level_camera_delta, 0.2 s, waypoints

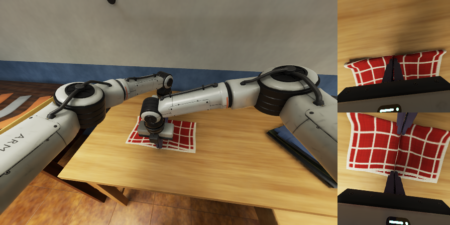R -44 472 293, 2 99 16, 99 0 -13, 2. L -20 473 444, 0 100 1, 99 0 -12, 4. Base. Head 0 42. Camera 1287, 0 67 74, 100 0 0

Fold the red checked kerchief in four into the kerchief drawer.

R502468500500500500498 L499466501499500500497 B500500501 E501500
